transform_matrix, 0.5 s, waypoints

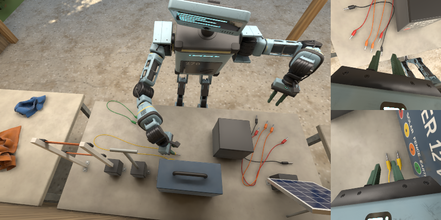R 650 -140 73, 4 42 -91, 100 -10 0, 31. L 391 381 228, 29 -15 -94, -41 -91 2, 31. Base. Camera 932 -137 997, -50 -7 -86, -9 100 -2
right matrix: 0.089 0.995 0.039 0.650 0.903 -0.098 0.419 -0.140 0.420 -0.002 -0.907 0.073; gripper: 0.031
left matrix: 0.863 -0.409 0.295 0.391 -0.380 -0.912 -0.152 0.381 0.331 0.019 -0.943 0.228; gripper: 0.031
base: 0.000 0.000 0.000

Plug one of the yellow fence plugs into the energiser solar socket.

right matrix: 0.087 0.995 0.045 0.654 0.904 -0.098 0.416 -0.149 0.418 0.004 -0.908 0.014
left matrix: 0.857 -0.404 0.319 0.394 -0.375 -0.915 -0.151 0.383 0.353 0.010 -0.935 0.232
